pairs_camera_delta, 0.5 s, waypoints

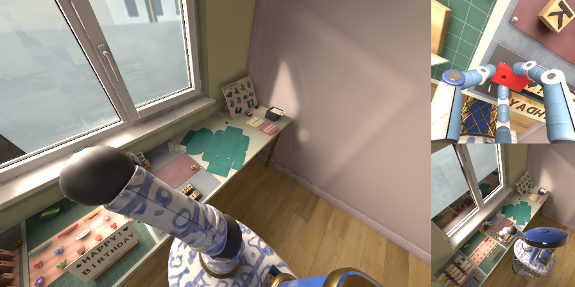R -302 345 695, 0 72 69, 70 -49 51, 28, tips 0 -20 146, 21 12 146, -20 12 146. Base. Head -46 44. Camera 1537, 0 -72 -69

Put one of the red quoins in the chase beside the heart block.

position x=-1 y=+4 z=+5 rotation rx=+0.2 ry=-0.4 rz=-0.8 grip=-16 thumb thumb_x=+0 thumb_y=+2 thumb_z=-1 index index_x=-17 index_y=-3 index_z=-7 middle middle_x=+16 middle_y=-4 middle_z=-7 | base forward=+0 left=+0 turn_left=+0.0 | head pan=+0.3 tilt=+0.1
